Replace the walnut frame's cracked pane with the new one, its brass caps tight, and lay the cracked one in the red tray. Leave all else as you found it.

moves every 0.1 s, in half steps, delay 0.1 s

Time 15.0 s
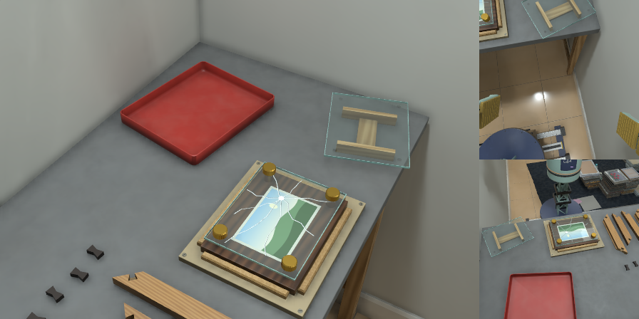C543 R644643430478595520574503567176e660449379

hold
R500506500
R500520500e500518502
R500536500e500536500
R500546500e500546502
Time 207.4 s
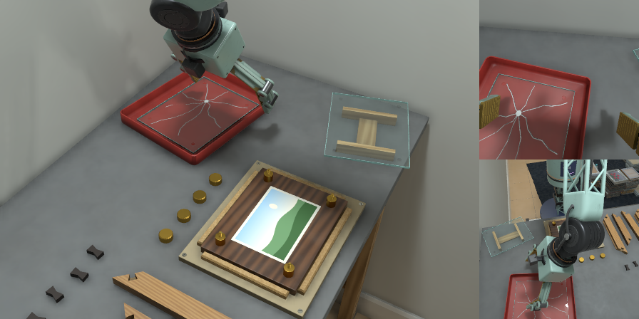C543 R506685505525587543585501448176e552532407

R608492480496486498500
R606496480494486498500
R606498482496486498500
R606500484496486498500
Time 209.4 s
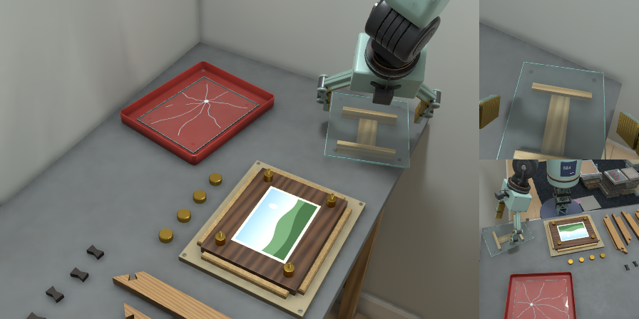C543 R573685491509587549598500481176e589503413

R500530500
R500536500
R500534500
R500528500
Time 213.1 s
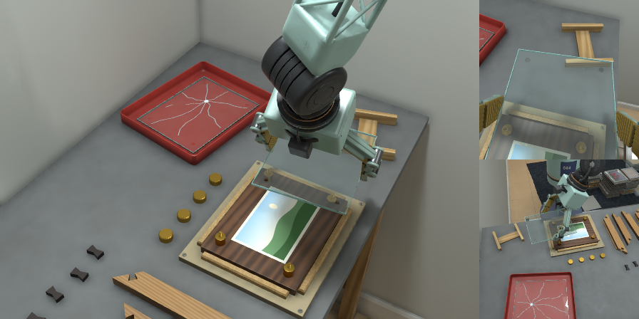C543 R539679445521586546591500459169e561497380

R444504424498510500500
R447506430498508500500
R456514441498506500500
R465520453498504500500
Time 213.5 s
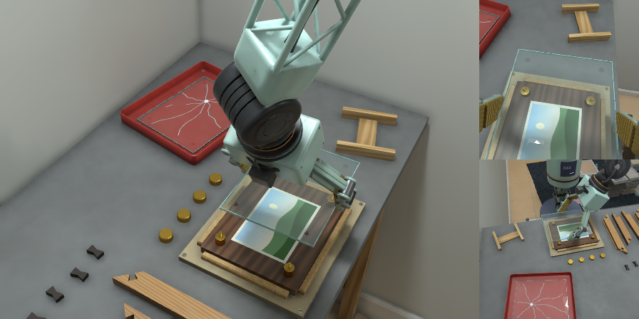C543 R527680429524586544588500452169e551499368

R476524468
R484522479
R493518489
R496514498
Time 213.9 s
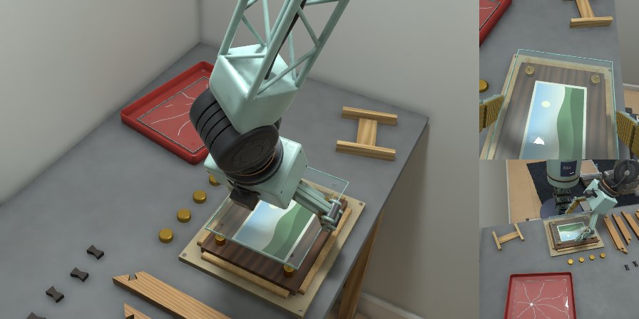C543 R522685422525586544587499451169e544504364

R500506500
R500502500
hold
hold
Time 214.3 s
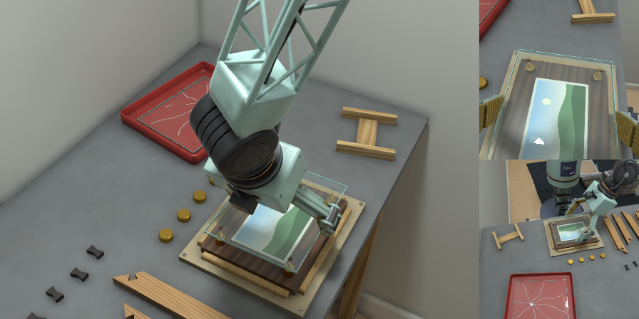C543 R522686423525587543587499451169e543505365

R500500500
R500502498
R500506498
R502510500
R500512500500502500500
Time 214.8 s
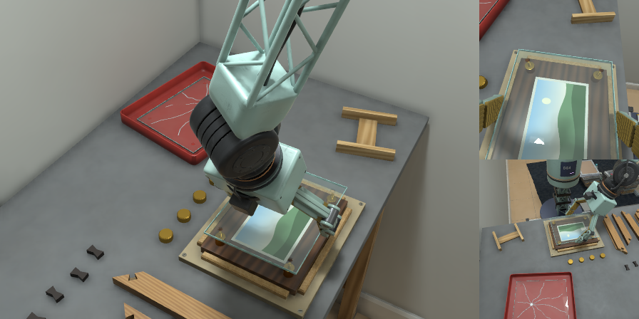C543 R522687422525587543587499451169e543506365

R500512500
R500512500
R500512500
R500508500
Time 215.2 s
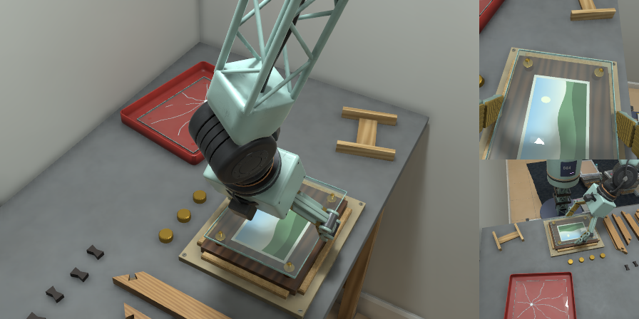C543 R522690422525587543587499450169e541508366

hold
R500500500
hold
hold
R500502500500500500510
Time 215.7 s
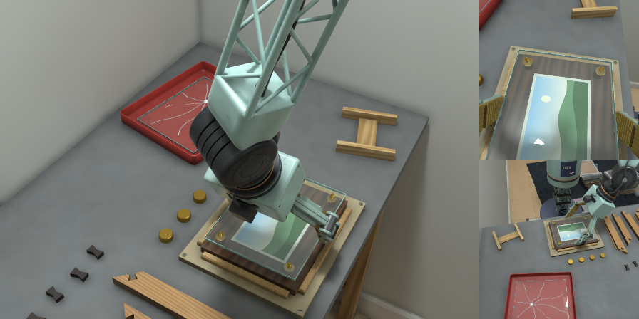C543 R522691422525587543587500450169e541508366

hold
hold
hold
hold
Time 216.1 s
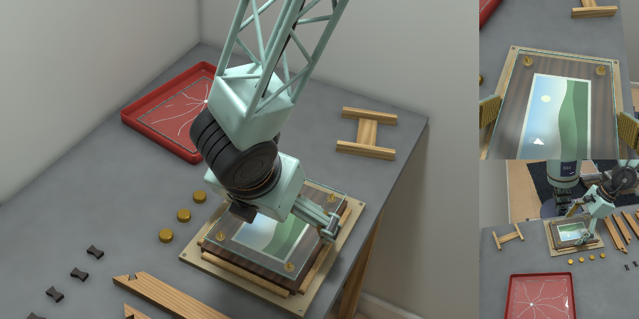C543 R522691422525587543587500451176e541508366

hold
R500496500500498500500
R500492500
R498480500498494498500
R492468499494490496500
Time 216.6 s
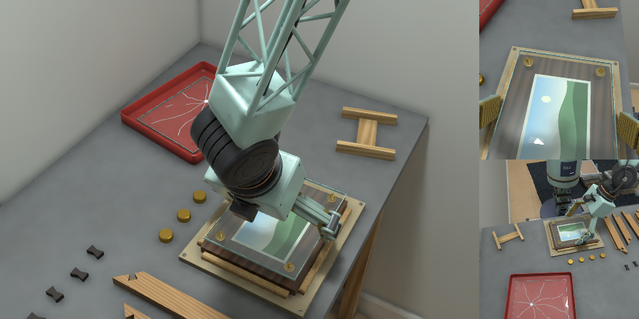C543 R522689422524587544588499453176e542507365

R480454502488486495500
R464446505484484499460
R445454510480482502460
R431468511476482504460
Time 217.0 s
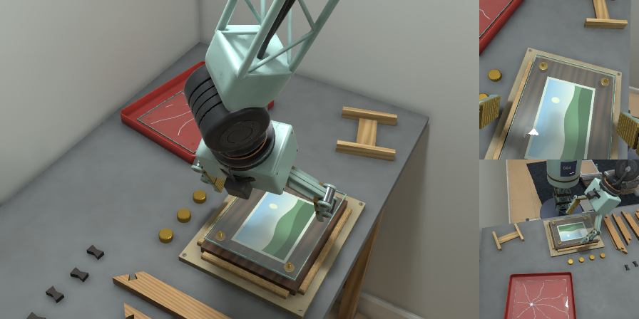C543 R515679423521590537593493464175e549500365

R421484512471482506500
R415494514469484510460
R411502515469482514460
R407512515469480518460
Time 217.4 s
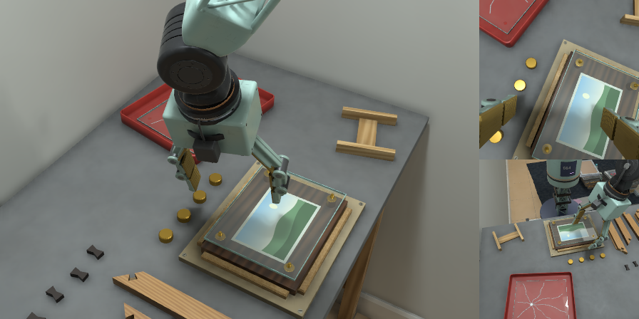C543 R497677426514597520597491478132e549502371

R413524513471480518460
R427542511475480516460
R445552508481480513460
R465550505487484511460
